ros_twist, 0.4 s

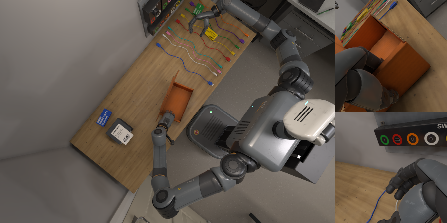R 585 -311 971, -20 76 -62, 97 26 0, 45, tips 16 16 123, 26 78 124, 6 78 124, -15 78 121. L 417 196 852, 12 -3 -99, -11 99 -4, 6, tips 17 -46 122, 26 -70 124, 6 -68 124, -14 -66 121. Base. Camera 394 238 2068, 5 -7 -100, -81 -59 0

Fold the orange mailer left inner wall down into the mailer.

right_twist: {linear: {x: -0.006, y: -0.013, z: -0.001}, angular: {x: 0.00, y: 0.00, z: -0.02}}
right_gripper: {position: 0.046}
right_thumb: {thumb_x: 0.000, thumb_y: 0.000, thumb_z: 0.000}
right_index: {index_x: 0.000, index_y: 0.000, index_z: 0.000}
right_middle: {middle_x: 0.000, middle_y: 0.000, middle_z: 0.000}
right_ring: {ring_x: 0.000, ring_y: 0.000, ring_z: 0.000}
left_twist: {linear: {x: 0.004, y: -0.008, z: 0.000}, angular: {x: 0.00, y: 0.00, z: -0.02}}
left_gripper: {position: 0.000}
left_thumb: {thumb_x: 0.000, thumb_y: 0.000, thumb_z: 0.000}
left_index: {index_x: 0.000, index_y: 0.000, index_z: 0.000}
left_middle: {middle_x: 0.000, middle_y: 0.000, middle_z: 0.000}
left_ring: {ring_x: 0.000, ring_y: 0.000, ring_z: 0.000}
cmd_vel: {linear: {x: 0.000, y: 0.000}, angular: {z: 0.000}}
